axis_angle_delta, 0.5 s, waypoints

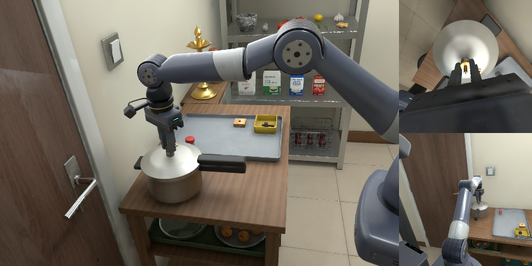R 668 168 998, 0 0 -100, 96 -29 0, 21. Base. Camera 167 745 1486, 48 -71 -52, -86 -51 -10

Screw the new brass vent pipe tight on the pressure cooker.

position: 0.0 -0.1 0.0; rotation: 0.00 0.00 -1.00 46.5; gripper: 3.4
base: 0.0 0.0 0.0
